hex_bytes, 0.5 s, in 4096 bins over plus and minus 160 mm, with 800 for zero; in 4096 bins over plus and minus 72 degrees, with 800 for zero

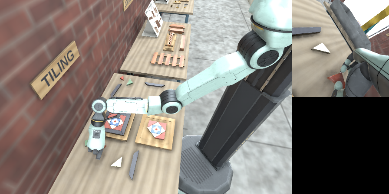R -251 853 396, -24 97 -1, 5 0 -100, 18, tips 22 30 130, 23 80 130, 8 54 76, -13 51 68. Base. Camera 894, 0 74 68, 100 0 0

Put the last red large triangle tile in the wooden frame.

A297296C98527FC94DF9F800800800800800800800800800800800800800800800
